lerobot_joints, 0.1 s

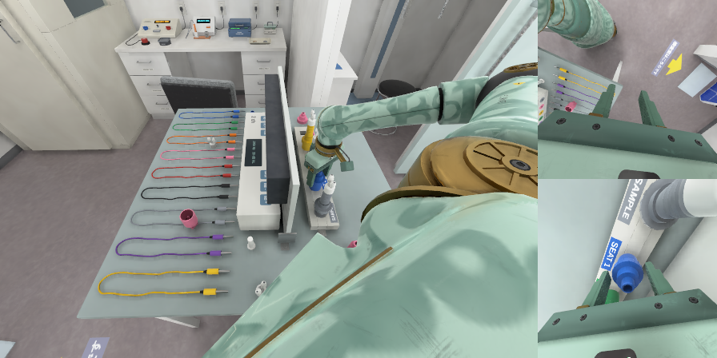R joints 93 96 -115 119 98 -78 55, 298 -464 78, 1 0 -100, 12 99 0, 61. L joints 135 70 -108 130 151 -118 68, 338 296 331, 1 0 -100, 50 87 0, 42. Torso joints 362. Base. Head -45 50. Camera 112 -54 574, 45 -45 -77, -71 -71 0
{"right_j1.pos": 93.3, "right_j2.pos": 95.8, "right_j3.pos": -114.9, "right_j4.pos": 119.4, "right_j5.pos": 97.6, "right_j6.pos": -77.5, "right_j7.pos": 55.1, "right_grip.pos": 56, "left_j1.pos": 134.8, "left_j2.pos": 70.2, "left_j3.pos": -108.2, "left_j4.pos": 129.8, "left_j5.pos": 151.2, "left_j6.pos": -117.9, "left_j7.pos": 68.3, "left_grip.pos": 38, "t1.pos": 361.6, "forward.pos": 0.0, "left.pos": 0.0, "turn_left.pos": 0.0, "pan.pos": -45.0, "tilt.pos": 50.1}

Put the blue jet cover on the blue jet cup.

{"right_j1.pos": 93.2, "right_j2.pos": 95.7, "right_j3.pos": -115.0, "right_j4.pos": 119.5, "right_j5.pos": 97.3, "right_j6.pos": -77.6, "right_j7.pos": 56.3, "right_grip.pos": 60, "left_j1.pos": 134.9, "left_j2.pos": 70.3, "left_j3.pos": -108.2, "left_j4.pos": 129.8, "left_j5.pos": 151.2, "left_j6.pos": -118.0, "left_j7.pos": 68.3, "left_grip.pos": 38, "t1.pos": 361.6, "forward.pos": 0.0, "left.pos": 0.0, "turn_left.pos": 0.0, "pan.pos": -45.0, "tilt.pos": 50.1}
